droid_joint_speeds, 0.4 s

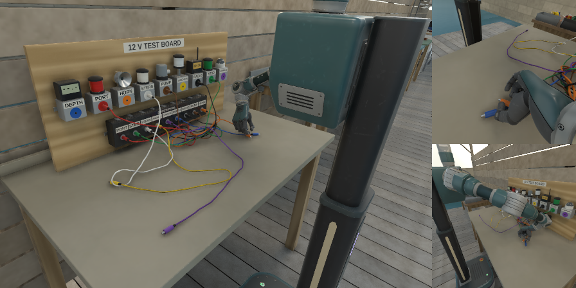R joints 64 51 -99 56 -55 89 78, 412 -337 23, -43 -11 -90, -27 96 1, 16, tips 18 24 107, 17 68 107, 6 43 74, -10 40 66, -22 39 59. Torso joints 754. Base. Camera -190 663 557, 55 -69 -46, -76 -64 5

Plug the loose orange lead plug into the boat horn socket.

[-0.01, -0.21, 0.10, -0.54, 0.18, 0.10, 0.07, 0.85, -0.001, 0.003, 0.000, 0.000, 0.000, 0.000, 0.000, 0.000, 0.000, 0.000, 0.000, 0.000, 0.000, 0.000, 0.000, 0.000, 0.000, 0.000, 0.000]
